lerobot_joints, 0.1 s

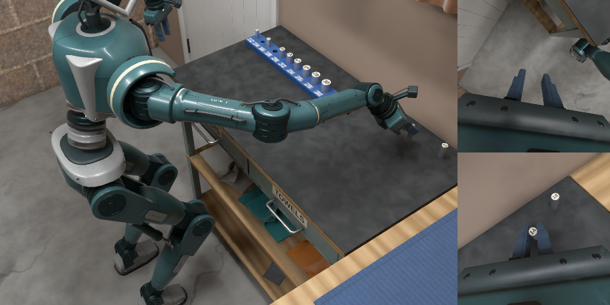R joints 88 54 -100 55 -111 40 -141, 679 -542 879, 65 -28 -70, -40 -92 -1, 13. L joints 94 83 -98 129 84 -83 -14, 350 335 866, 10 0 -100, -86 -51 -8, 30. Torso joints 314. Base. Camera -279 -1203 1884, 34 62 -71, 84 -54 -6
{"right_j1.pos": 87.7, "right_j2.pos": 54.1, "right_j3.pos": -100.0, "right_j4.pos": 55.4, "right_j5.pos": -111.3, "right_j6.pos": 40.1, "right_j7.pos": -140.7, "right_grip.pos": 12, "left_j1.pos": 93.9, "left_j2.pos": 83.5, "left_j3.pos": -97.6, "left_j4.pos": 128.8, "left_j5.pos": 84.1, "left_j6.pos": -82.8, "left_j7.pos": -13.6, "left_grip.pos": 27, "t1.pos": 314.0, "forward.pos": 0.0, "left.pos": 0.0, "turn_left.pos": 0.0}

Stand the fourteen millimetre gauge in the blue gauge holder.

{"right_j1.pos": 90.2, "right_j2.pos": 58.7, "right_j3.pos": -100.7, "right_j4.pos": 69.1, "right_j5.pos": -117.3, "right_j6.pos": 44.1, "right_j7.pos": -133.0, "right_grip.pos": 0, "left_j1.pos": 93.9, "left_j2.pos": 83.5, "left_j3.pos": -97.6, "left_j4.pos": 128.8, "left_j5.pos": 84.0, "left_j6.pos": -82.8, "left_j7.pos": -13.6, "left_grip.pos": 27, "t1.pos": 314.0, "forward.pos": 0.1, "left.pos": 0.0, "turn_left.pos": 0.0}
